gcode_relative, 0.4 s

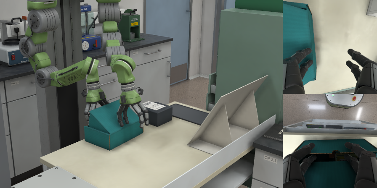R 418 -136 892, 20 3 -98, -14 99 0, 79, tips 18 -47 147, 18 48 147, -18 47 146, -18 -47 146. L 610 -99 924, 21 3 -98, 97 14 21, 95, tips 18 55 146, 18 -57 146, -18 -56 147, -18 55 146. Base. Camera 1780 -1162 1607, -69 65 -33, 69 73 0

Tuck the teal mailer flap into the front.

T1 G91 G1 X-0.2 Y0.1 Z-1.1 A0.0 B0.0 C0.0 S79.5
T2 G91 G1 X-38.8 Y29.6 Z29.7 A-2.5 B11.0 C-0.2 S97.8
T2 M100 (index) 0.0 10.7 2.1
T2 M100 (middle) 0.0 8.0 0.8
